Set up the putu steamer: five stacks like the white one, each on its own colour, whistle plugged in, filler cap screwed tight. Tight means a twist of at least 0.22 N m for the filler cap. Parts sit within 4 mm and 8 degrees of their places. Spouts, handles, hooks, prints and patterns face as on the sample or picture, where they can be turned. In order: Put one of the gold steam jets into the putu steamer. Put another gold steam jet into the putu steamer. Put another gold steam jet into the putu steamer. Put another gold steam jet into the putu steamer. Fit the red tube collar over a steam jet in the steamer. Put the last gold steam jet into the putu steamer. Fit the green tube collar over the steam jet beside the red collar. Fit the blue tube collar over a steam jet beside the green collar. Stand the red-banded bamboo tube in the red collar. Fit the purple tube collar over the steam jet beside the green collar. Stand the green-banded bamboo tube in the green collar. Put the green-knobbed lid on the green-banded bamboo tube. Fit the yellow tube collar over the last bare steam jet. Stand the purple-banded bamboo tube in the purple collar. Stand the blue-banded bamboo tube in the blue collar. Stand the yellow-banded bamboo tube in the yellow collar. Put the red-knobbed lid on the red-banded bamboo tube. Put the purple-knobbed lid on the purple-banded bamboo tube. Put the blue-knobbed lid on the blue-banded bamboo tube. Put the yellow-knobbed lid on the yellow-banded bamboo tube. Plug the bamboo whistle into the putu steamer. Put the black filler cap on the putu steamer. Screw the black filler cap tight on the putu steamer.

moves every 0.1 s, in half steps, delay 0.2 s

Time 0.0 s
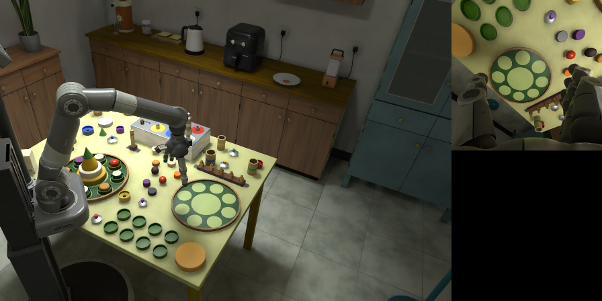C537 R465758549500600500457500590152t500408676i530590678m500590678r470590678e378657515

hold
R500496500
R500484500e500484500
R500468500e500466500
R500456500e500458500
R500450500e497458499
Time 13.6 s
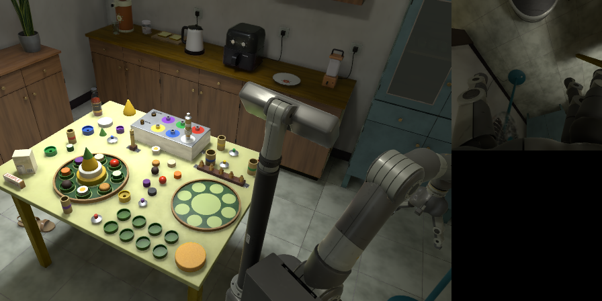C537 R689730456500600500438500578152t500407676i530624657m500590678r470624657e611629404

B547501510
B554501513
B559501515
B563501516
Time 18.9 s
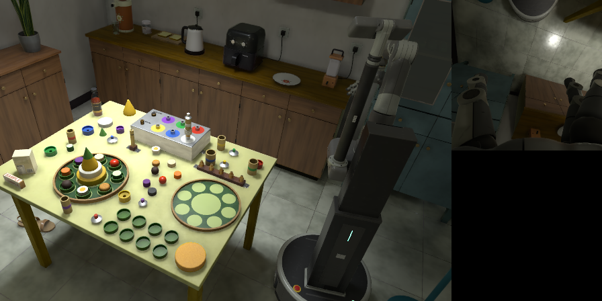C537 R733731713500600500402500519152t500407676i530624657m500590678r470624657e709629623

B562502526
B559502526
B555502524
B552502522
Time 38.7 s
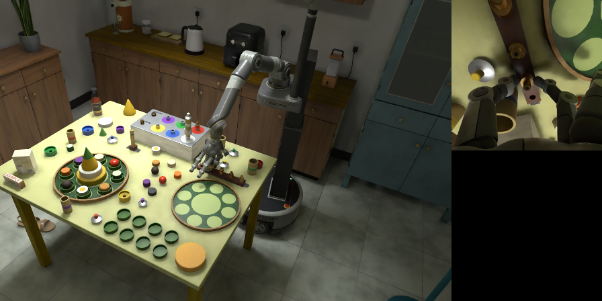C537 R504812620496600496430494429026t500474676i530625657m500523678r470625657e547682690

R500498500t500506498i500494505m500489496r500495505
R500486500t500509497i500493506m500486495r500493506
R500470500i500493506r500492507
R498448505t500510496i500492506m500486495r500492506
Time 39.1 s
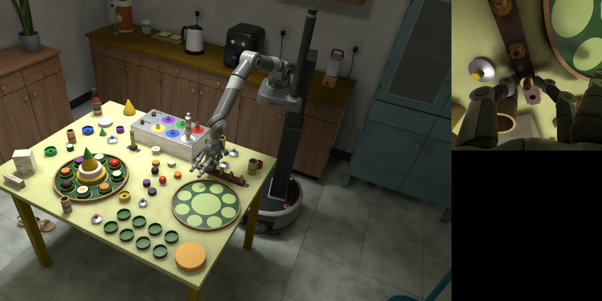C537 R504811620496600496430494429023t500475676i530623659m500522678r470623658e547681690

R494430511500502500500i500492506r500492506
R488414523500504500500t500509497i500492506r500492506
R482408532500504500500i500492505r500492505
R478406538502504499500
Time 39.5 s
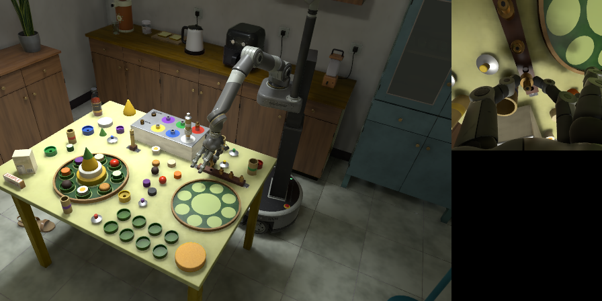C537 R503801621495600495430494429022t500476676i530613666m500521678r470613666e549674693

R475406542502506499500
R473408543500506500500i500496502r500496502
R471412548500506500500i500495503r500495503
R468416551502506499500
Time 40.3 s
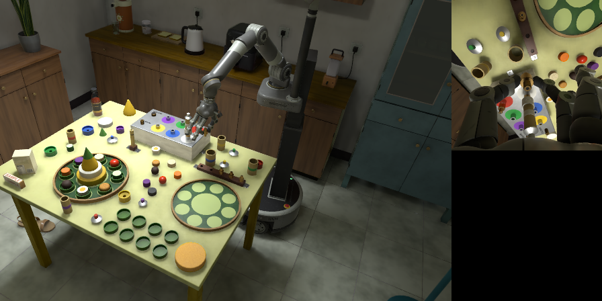C537 R492761640495600495424493435022t500476676i530600674m500521678r470600674e554651712

R456442572501510497500
R453454576499510498500i500497501
R450468579500510500500
R451488581502510499500
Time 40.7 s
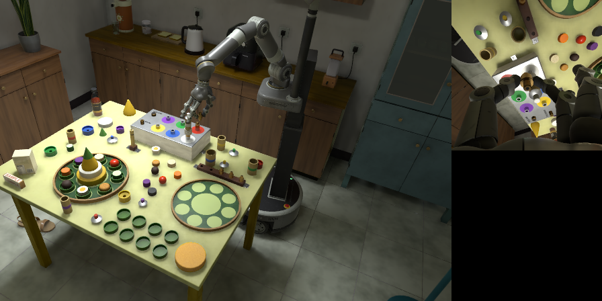C537 R483746655495600496420494440022t500476676i530597675m500521678r470598675e555645722

R451506581502510499500
R450530579500510500500
R453546576501510502500
R458560569501510502500
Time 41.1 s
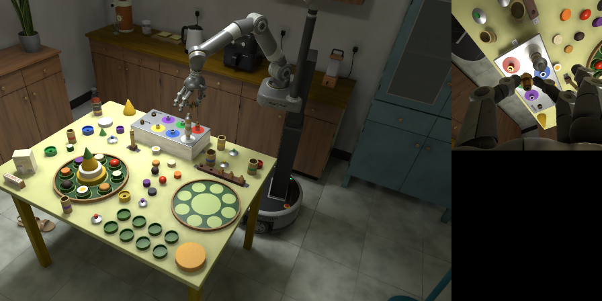C537 R472743673495600497416494447022t500476676i530595676m500521678r470597676e552643729

R462572563500508500500
R466580557500508500500
R469582549501506502500
R478578538501504502500
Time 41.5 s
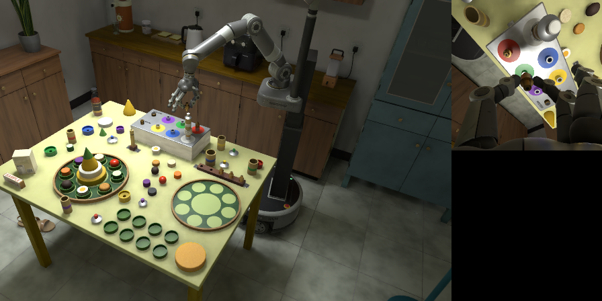C537 R462756689495600497412494453022t500476676i530595676m500521678r470597676e546647733

R484568529500504500500
R488550518e482520495
R493532510
R499514503
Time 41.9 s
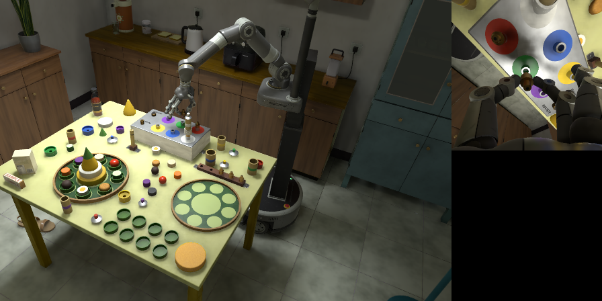C537 R457773698495600498410495457022t500476676i530595676m500521678r470597676e538653734

hold
hold
hold
R501508497502500504500
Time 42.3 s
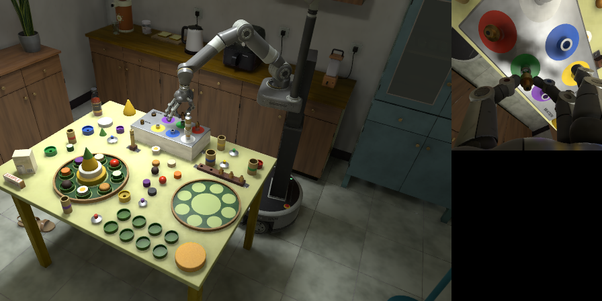C537 R456778699495600498410494457022t500476676i530595676m500521678r470597676e536655733

R501518497503500503500
R502518499503500501500
R500514500
R501510502
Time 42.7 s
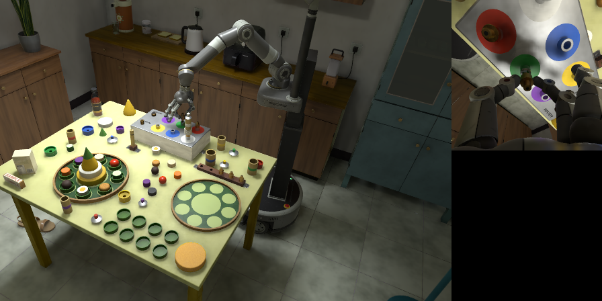C537 R456780699494600499410494457022t500476676i530595676m500521678r470597676e536656732

R501510502
R500512500
R500512500
R500512500
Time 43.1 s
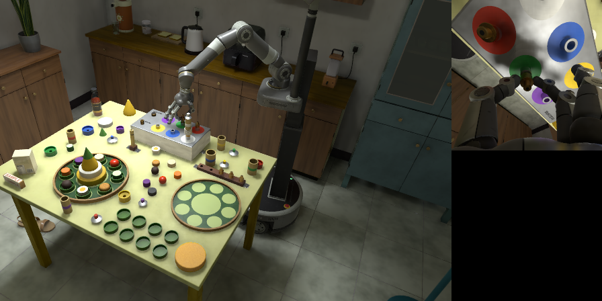C537 R456783699493600499410494457022t500476676i530595676m500521678r470597676e535657731

R500512500
hold
hold
hold
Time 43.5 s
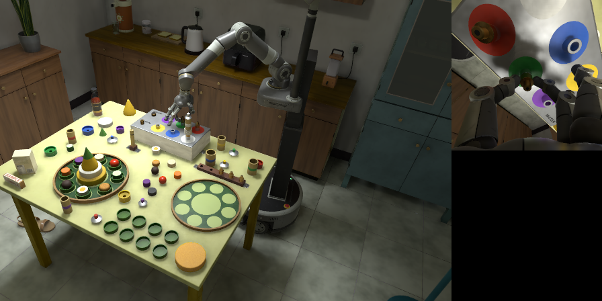C537 R456786699493600499410494457022t500476676i530595676m500521678r470597676e534659731

Rt500504499m500493498
Rt500499500m500499500
R500500500t500498500m500501500
R500496500t500497500m500503500
R502484499t500496500m500504500
R504468498t500493500i500508496m500507500r500508496
R508444492t500495500i500519490r500516491
R511426486500498500500i500520488r500520487
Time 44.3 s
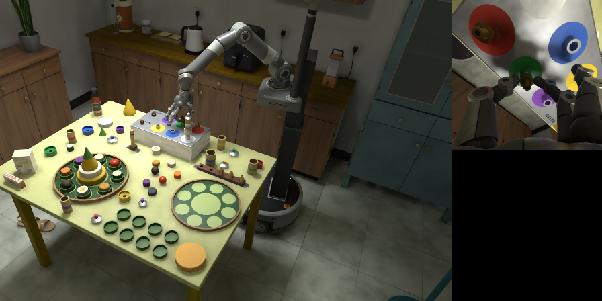C537 R456784699493600499410494457028t500473676i530595676m500524678r470597676e535658731

R516412477500496500500i500516489r500516489
R524406470500496500500t500499500i500511491r500510492
R530406460502494499500i500509493r500508493
R535412451501492497500i500506495r500505495
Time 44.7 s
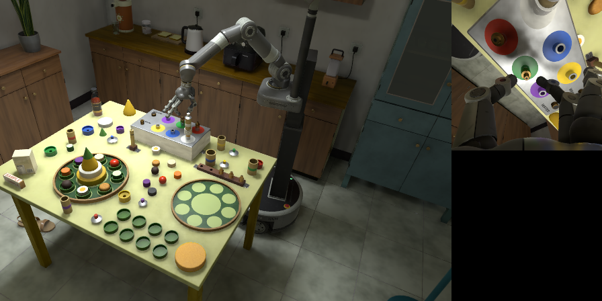C537 R458769695493600499411493455039t500468676i530615665m500530678r470616665e541651732

R540424443499492498500r500503497
R546436436500492500500r500505496
R554452425500490500500i500503497r500503497
R560468419499488498500r500503497
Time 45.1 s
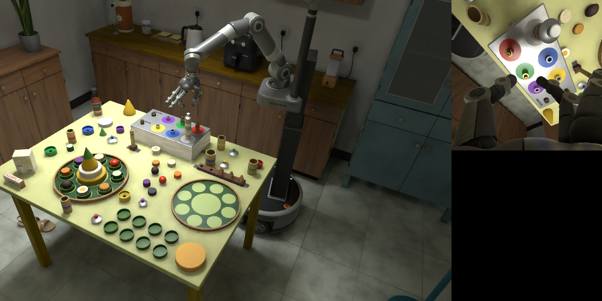C537 R466749685493600498413493451039t500468676i530623659m500530678r470620661e551644731

R559488417501488497500
R560504419501488497500
R561522416499486498500
R558534419498488501500
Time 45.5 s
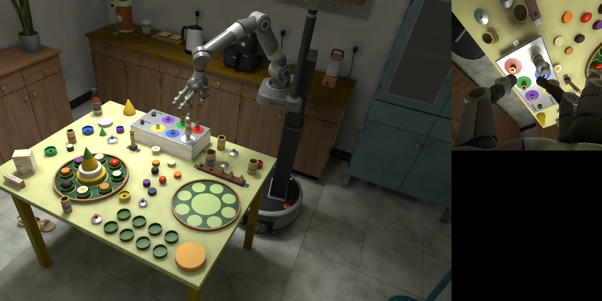C537 R479742668494600498418493444039t500468676i530622659m500530678r470624657e557641727

R556544425498488501500
R555552427499488498500
R550560430499490498500
R549566432498490501500
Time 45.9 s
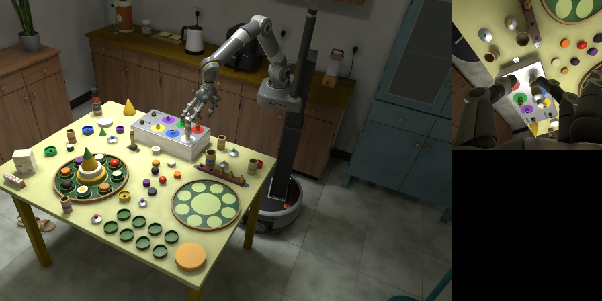C537 R492749649494600497424494436039t500468676i530622659m500530678r470624657e558644719

R549568437498490501500
R546572440497492499500
R540576443497492499500
R539580445498492501500
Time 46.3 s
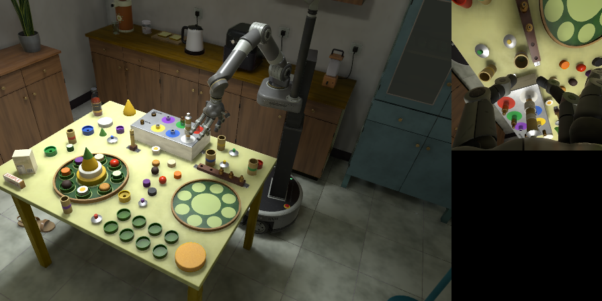C537 R503763634495600497429494430039t500468676i530622659m500530678r470624657e557651709

R538582448498492501500
R537584451498492501500
R530578458498494501500
R523568468500496500500
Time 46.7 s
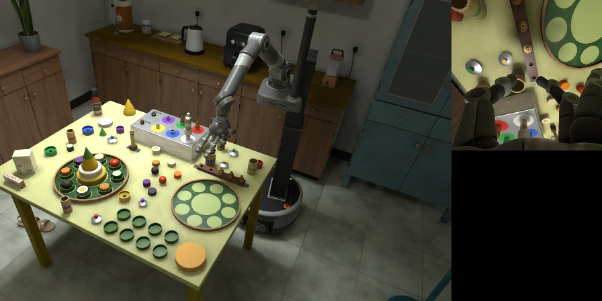C537 R512781622496600496433494426039t500468676i530622659m500530678r470624657e556661699

R515550480
R509534490498498501500
R503516497
hold
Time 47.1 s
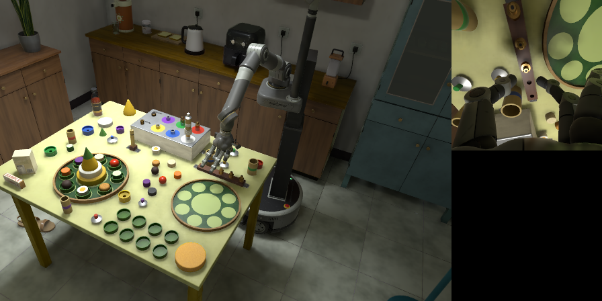C537 R518796614496600496436495424039t500468676i530622659m500530678r470624657e556671690

hold
hold
hold
R500508500
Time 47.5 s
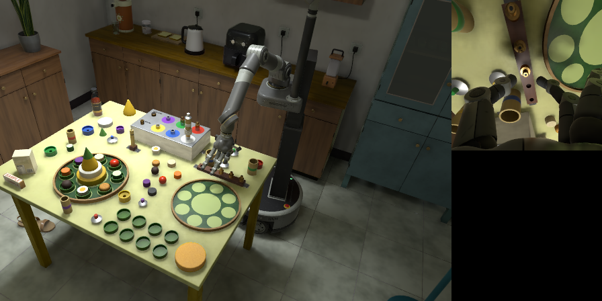C537 R518798613496600495436494423039t500468676i530622659m500530678r470624657e555672690

R500518500
R500530500
R500538500t500501500i500503497m500499500
R501540502i500504496
R501536502t500504500i500503497m500495500
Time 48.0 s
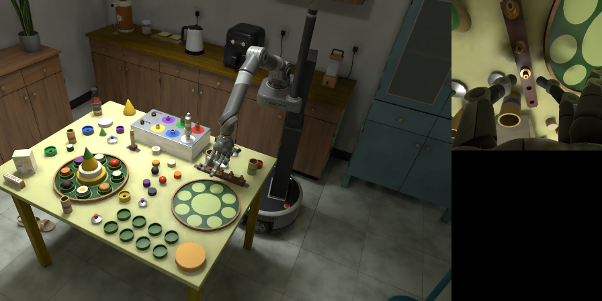C537 R518802613496600495436494423039t500468676i530622659m500530678r470624657e555675689

R500526500t500505500m500495500
R500518500t500505500m500495500
R500508500t500505500i500503497m500495500
Rt500505500m500495500
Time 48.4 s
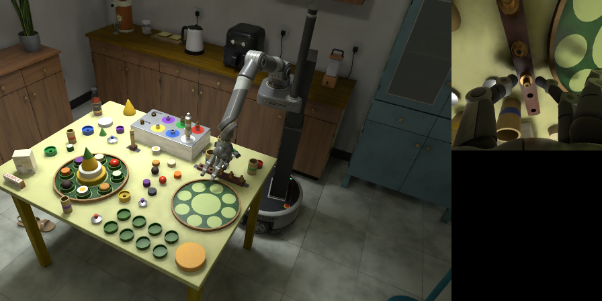C537 R518810613496600496436494423033t500470676i530622660m500527678r470624657e554679687

Rt500505500m500495500
Rt500501499m500498499
Rt500503498i500502498m500493497r500498502
Rt500507497i500499501m500488495r500493506
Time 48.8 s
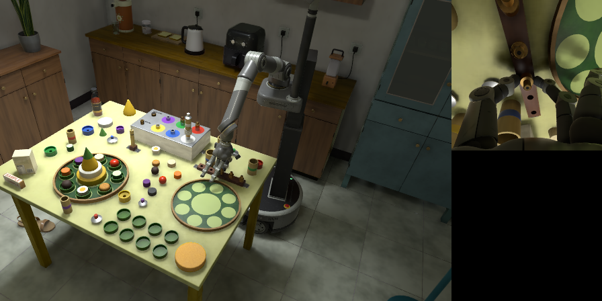C537 R518811613496600495436494423024t500475676i530621660m500522679r470624657e553680686

R500498500t500509497i500495504m500487495
R500486500i500493506r500492506
R501470502i500492506m500488496r500492506
R495448504499498498500i500493505r500492506
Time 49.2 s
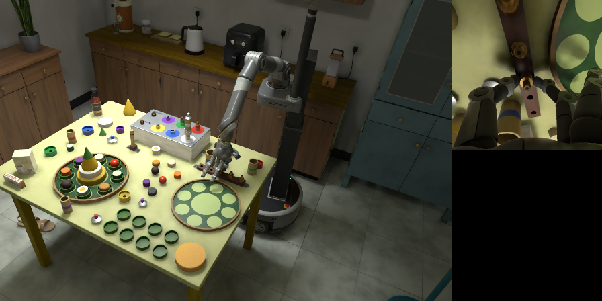C537 R518811613496600495436494423022t500476675i530617664m500521677r470618662e553680686

R489430509499496498500r500492505
R478416519500494500500i500499501r500492505
R470410526500492500500r500492505
R464408531502490499500r500492505
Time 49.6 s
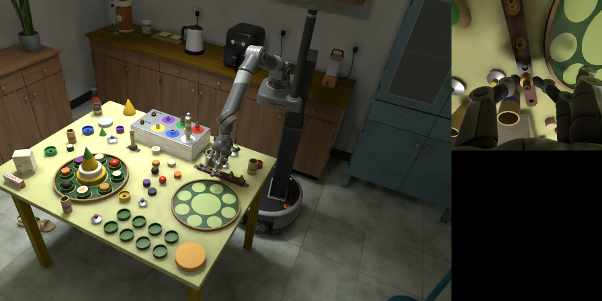C537 R516799615496600495438493422022t500476675i530607671m500521677r470608669e554673690

R458410534502488499500
R453414536500488500500
R452416539500488500500
R449420542502486499500
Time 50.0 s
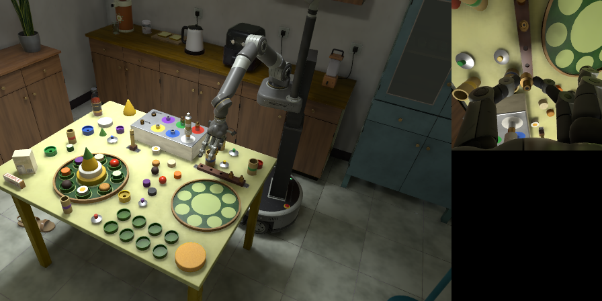C537 R509781621496600495444493418022t500476675i530608670m500521677r470601674e553662700

R447422543502486499500
R443426545502486499500
R442428548500484500500
R439434551500482500500
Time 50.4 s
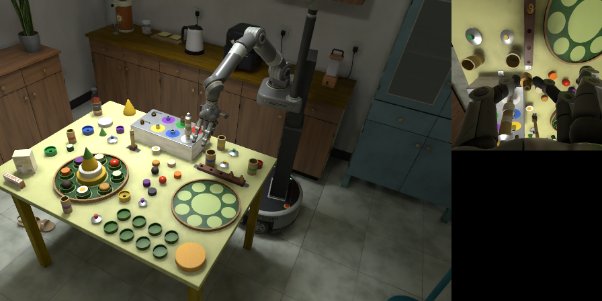C537 R496761631497600494454493411022t500476675i530608670m500521677r470599675e551655709

R436436553502482499500
R432444554502482499500
R429452556500482500500
R426462559500480500500
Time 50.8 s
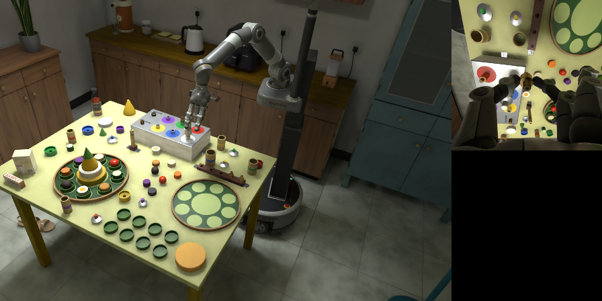C537 R482746643498600494467494406022t500476675i530608670m500521677r470599675e548652717

R423472563500480500500
R424492560501480502500
R427508558501480502500
R434528553502482499500
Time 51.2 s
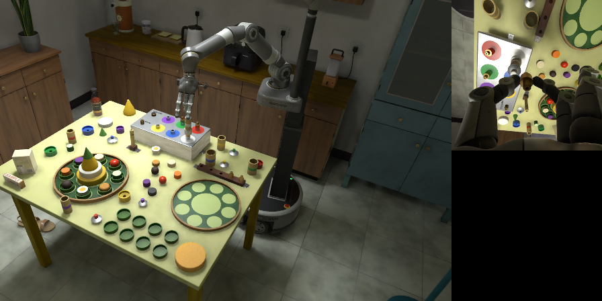C537 R465738656499600493481493402022t500476675i530608670m500521677r470599675e541655723

R440546548500484500500
R446566541501486502500
R455578537501488502500
R466590528501492502500
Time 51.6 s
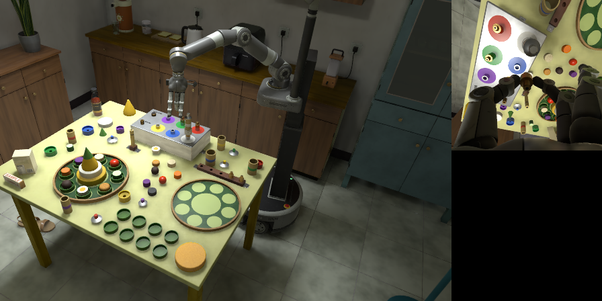C537 R451747667500600493495493400022t500476675i530608670m500521677r470599675e533662727

R476594519500494500500
R484588514498496501500
R492576508499498503500
R497554503
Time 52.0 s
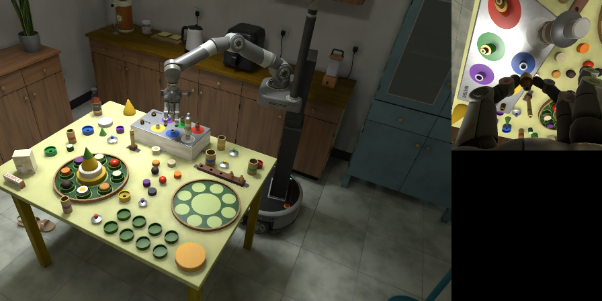C537 R444767673501600494502494400022t500476675i530608670m500521677r470599675e525672729

R500534500
R500516500
hold
hold
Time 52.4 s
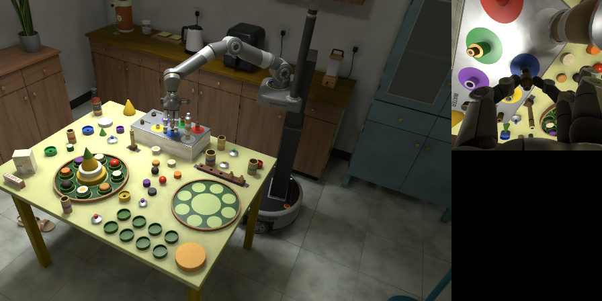C537 R443778674500600494502494400022t500476675i530608670m500521677r470599675e522677729

hold
R502508499501500502500
R502516499
R502518499501498502500
R500514500
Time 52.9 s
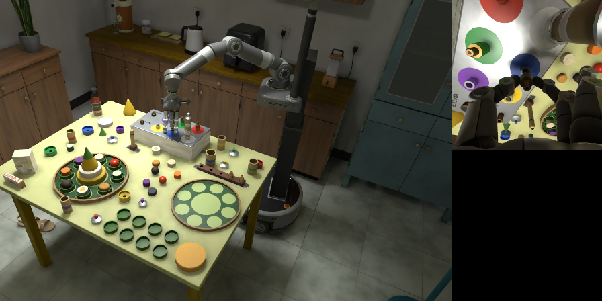C537 R443779674499600494502494400022t500476675i530608670m500521677r470599675e522677729

R501512502
R501512502
R500512500
R500512500
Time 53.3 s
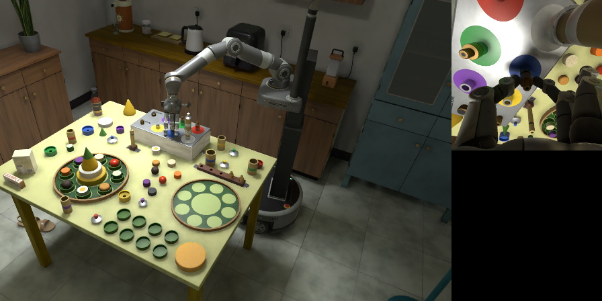C537 R443782674498600494503494400022t500476675i530608670m500521677r470599675e522678728

R500510500
R501510502
hold
hold
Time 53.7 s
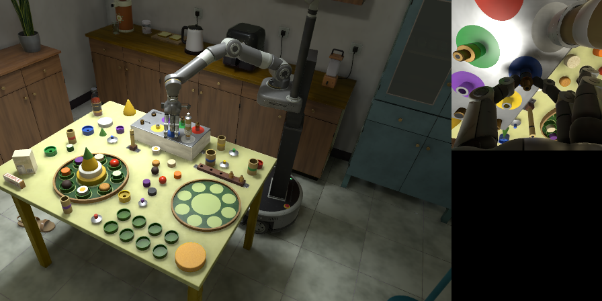C537 R443785674499600494503494400022t500476675i530608670m500521677r470599675e521679728

R502502499
hold
Rt500506498m500491497
Rt500502499m500497499
R500500500t500499500m500501500
Rt500498500m500502500
Rt500497500m500503500
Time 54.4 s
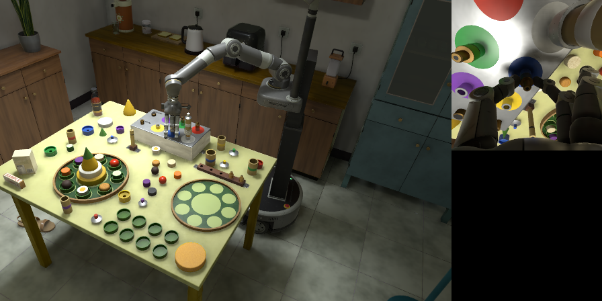C537 R443785674498600494503494400024t500475675i530608670m500522678r470599675e521679728

Rt500495500m500504500
Rt500493500i500508494m500506500r500512492
Rt500495500r500515491
Ri500509493m500504500r500516490
Ri500510492r500514490
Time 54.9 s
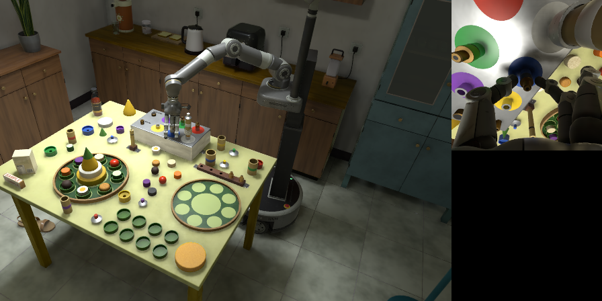C537 R443786674498600494503494400035t500469675i530612668m500528678r470605671e521679728

Ri500508493r500507494
Ri500506495r500505496
R500496500r500505496
R500484500i500504497
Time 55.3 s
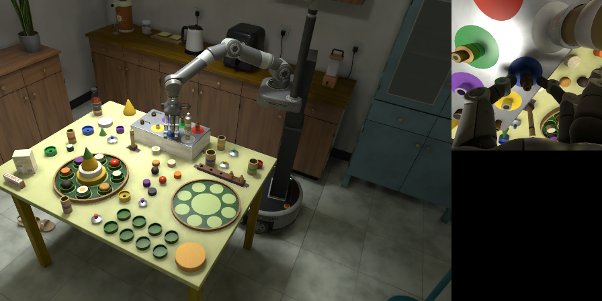C537 R443786673498600494503494400039t500468675i530622659m500530678r470619662e521679728

R500468500i500502498r500504496
R504446498
R507428497500502500500
R514412492i500502498
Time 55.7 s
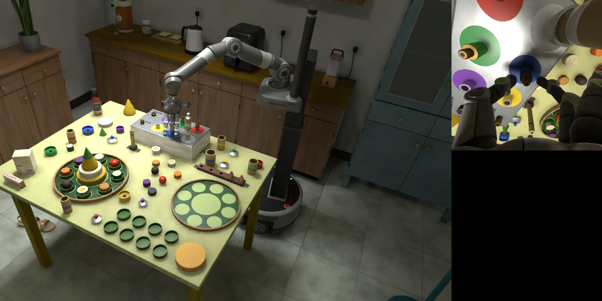C537 R443780673498600494503494400040t500468675i530624658m500530678r470623658e522678728

R520404487i500503497
R528402479
R536406473
R547418464499502498500
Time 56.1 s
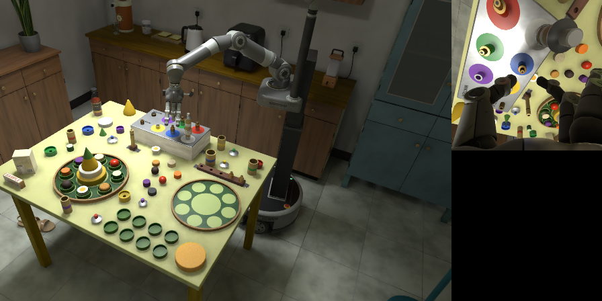C537 R447761671498600494502494400040t500468675i530622659m500530678r470624657e527669729

R556432458
R562450453502502499500
R571468449502504499500
R576486444
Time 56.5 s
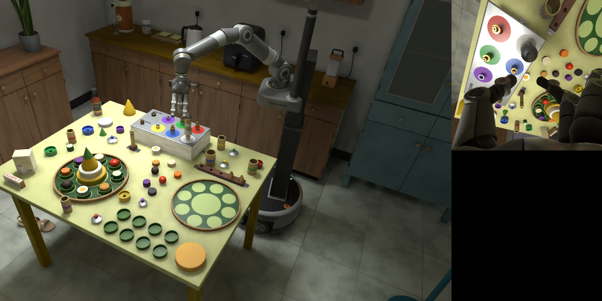C537 R458743663498600493501493400040t500468675i530622659m500530678r470624657e535659727

R579504441499502498500
R581522440
R579534441499502498500
R575542443499504498500
